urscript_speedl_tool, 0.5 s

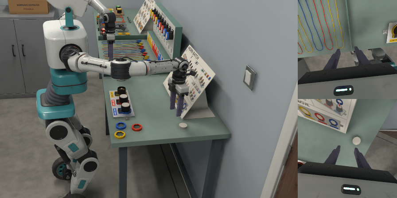R 175 854 1359, -1 100 0, 40 1 -92, 58. L -214 805 1910, 0 100 0, 20 0 -98, 60. Base. Camera 937, 2 50 86, 100 -5 0

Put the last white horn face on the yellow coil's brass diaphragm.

speedl(in_tool([0.050, 0.076, 0.060, 0.01, -0.01, -0.07]), a=5) # right
rq_move(139) # right
speedl(in_tool([0.000, 0.000, 0.000, 0.00, 0.00, 0.00]), a=5) # left
rq_move(135) # left
set_base([0.000, 0.000, 0.000])
